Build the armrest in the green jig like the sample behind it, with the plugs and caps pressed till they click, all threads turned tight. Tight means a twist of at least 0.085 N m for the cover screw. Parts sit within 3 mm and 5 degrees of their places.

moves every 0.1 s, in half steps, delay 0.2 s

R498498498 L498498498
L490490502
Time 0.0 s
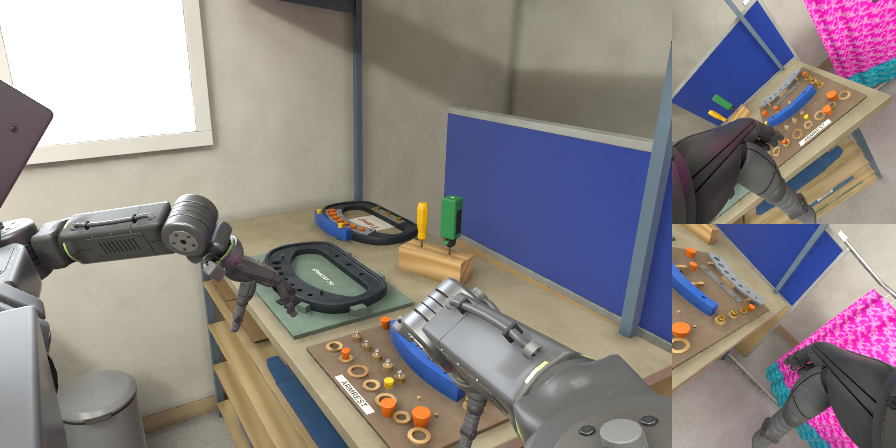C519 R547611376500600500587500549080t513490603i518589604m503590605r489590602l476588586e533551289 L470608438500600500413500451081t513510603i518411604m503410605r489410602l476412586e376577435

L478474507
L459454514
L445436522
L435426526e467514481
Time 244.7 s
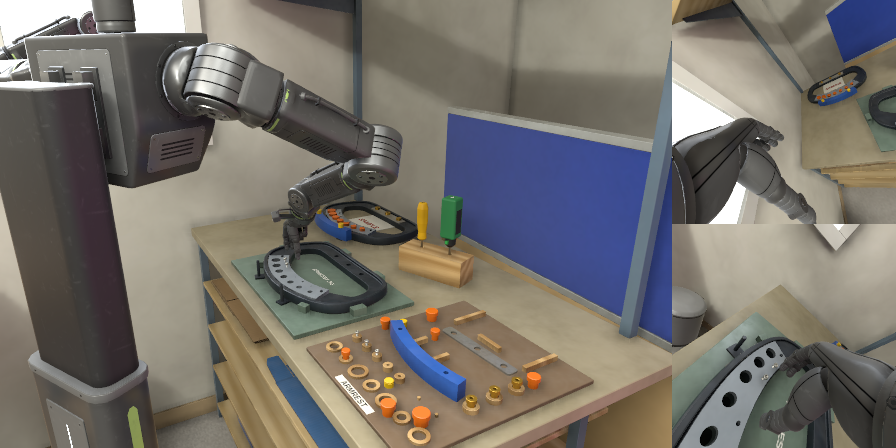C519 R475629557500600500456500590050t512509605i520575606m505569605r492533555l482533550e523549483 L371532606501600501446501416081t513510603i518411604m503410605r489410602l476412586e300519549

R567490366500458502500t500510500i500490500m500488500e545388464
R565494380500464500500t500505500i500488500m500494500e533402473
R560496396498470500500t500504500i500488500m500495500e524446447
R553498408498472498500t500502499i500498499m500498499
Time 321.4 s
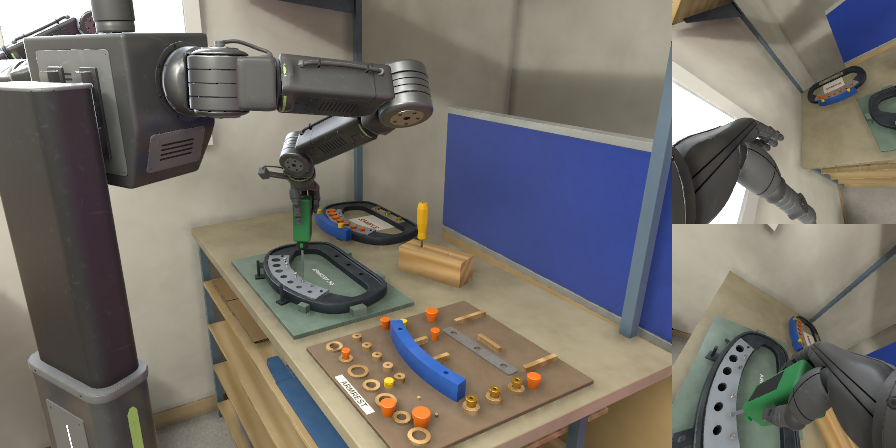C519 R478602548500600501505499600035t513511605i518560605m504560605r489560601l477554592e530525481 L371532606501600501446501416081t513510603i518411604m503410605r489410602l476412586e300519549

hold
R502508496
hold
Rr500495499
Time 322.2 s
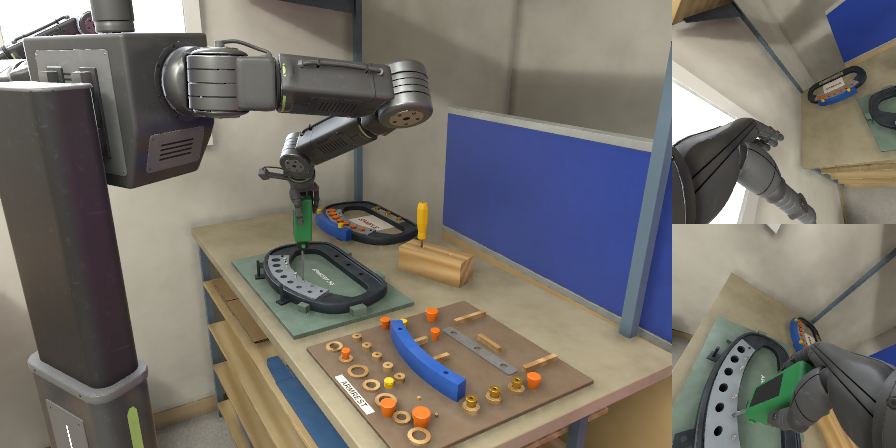C519 R477602548499600502503499600035t504512603i519557605m505561605r489564602l477554592e530525481 L371532606501600501446501416081t513510603i518411604m503410605r489410602l476412586e300519549

Rt518541486m498484495
hold
Rt519542485r500492498
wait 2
R504506496498492498500t520537489i499484495m499486496r500493499
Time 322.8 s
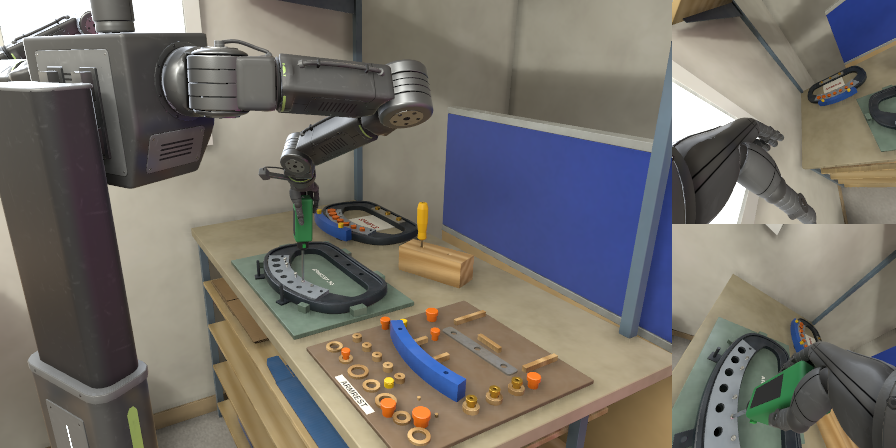C519 R477602548499600502502499600035t505512604i518558605m504562606r489564602l477554592e530525481 L371532606501600501446501416081t513510603i518411604m503410605r489410602l476412586e300519549

R504504496498478498500t520532491i498486496m499488496r500494499
R504500496498464498500t518529494i498487497
R502498498498458500500t515526494i498488497m499489497r501495499
R502498498498456500500t513525495i499489497m499491497
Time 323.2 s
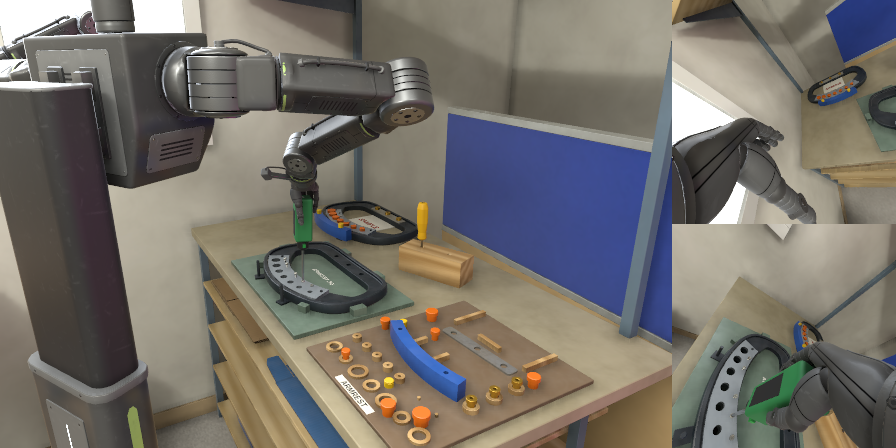C519 R478602548499600501489499599036t511511604i517559605m503561605r488562602l477554592e531523480 L371532606501600501446501416081t513510603i518411604m503410605r489410602l476412586e300519549

R500498498500456500500t510523496m500492498
R500496498500464500500t508522496
R500494498500474500500t506521496e500484502
R500490498500482500500t503520496r500499500
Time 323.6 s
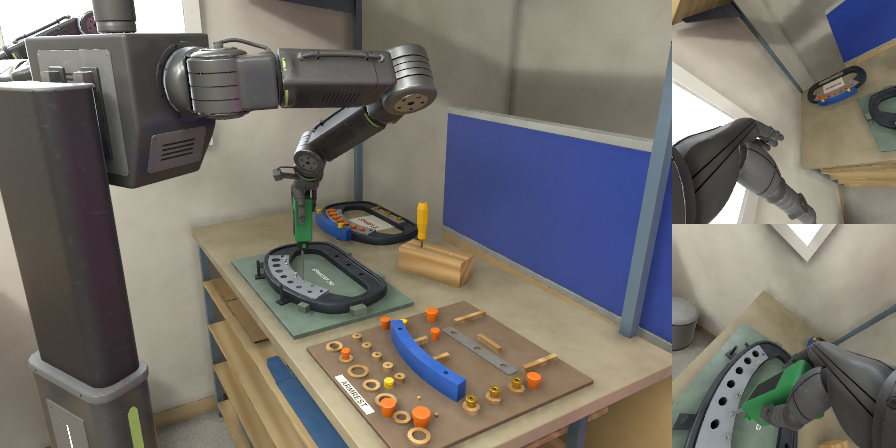C519 R478601548499600500466500594036t518511605i517561605m503560605r489559601l477554592e531517481 L371532606501600501446501416081t513510603i518411604m503410605r489410602l476412586e300519549

R500488498500486502500t500519497r501500501
R500484496500488502500t499519497m500494498e500486498
R498482496500488500500
R498486496500492500500t497519497r500499500
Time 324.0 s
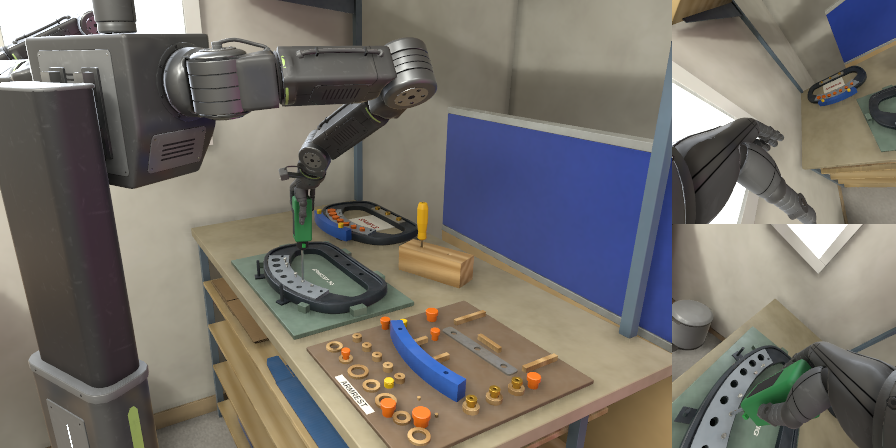C519 R478600549499600500460500591036t519511605i516561605m503559605r490559602l477554592e531515481 L371532606501600501446501416081t513510603i518411604m503410605r489410602l476412586e300520549

Rt496519497
Rt496519497
Rt496519497i501488497r500499500
hold
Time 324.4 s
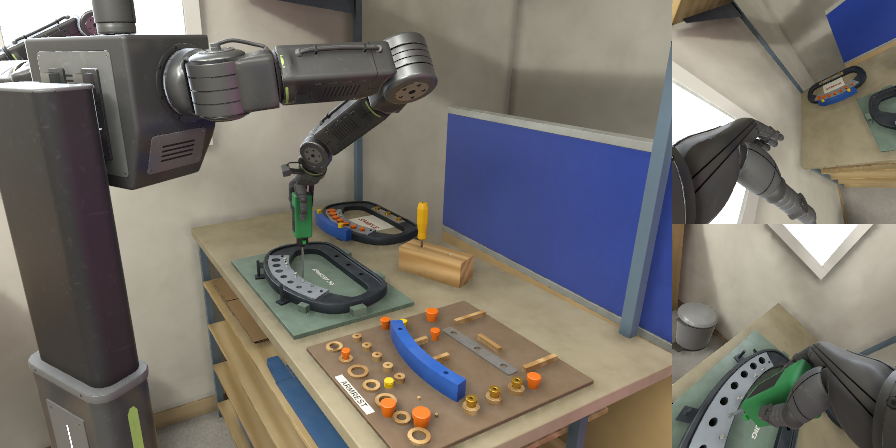C519 R478599548499600500456500590036t516511605i516560605m502559605r490559602l477554592e531514481 L371532606501600501446501416081t513510603i518411604m503410605r489410602l476412586e300520549

hold
hold
Rt497519497i500489498m501494498r500498500
R498498496
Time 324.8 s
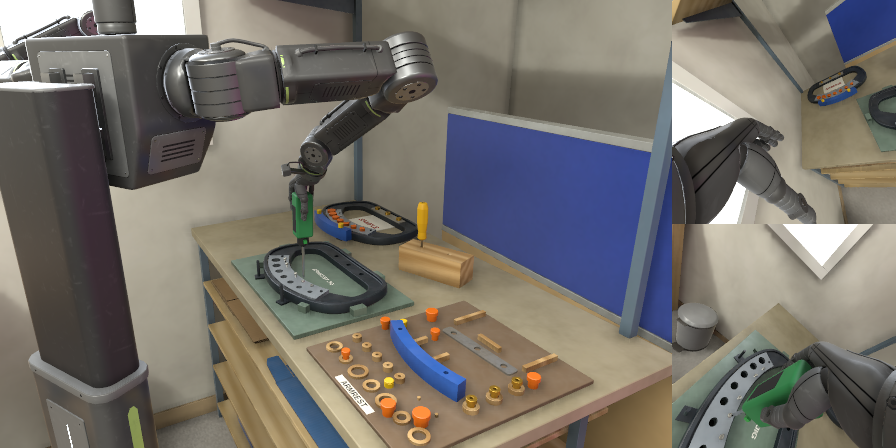C519 R478599548499600500456500590037t515511605i517560605m502560605r490559602l477554592e531514481 L371532606501600501446501416081t513510603i518411604m503410605r489410602l476412586e300520549

hold
hold
hold
R486484509502498498500t499523496i500487497m500492498r500496499
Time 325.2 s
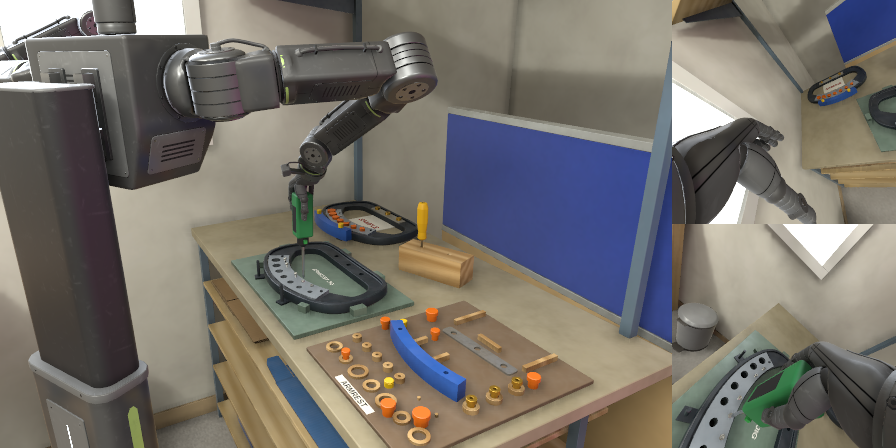C519 R478599548499600500456500590037t513510605i517560606m503560606r490560602l477554592e531514481 L371532606501600501446501416081t513510603i518411604m503410605r489410602l476412586e300520549

R473472521502498496500t500535490i500481494m500489496r500495498
R461470533504496494500t501542485i499478492m501487495r500494498
R461480533504496494500i499477492l500499500
R469488525t502542485m501487495
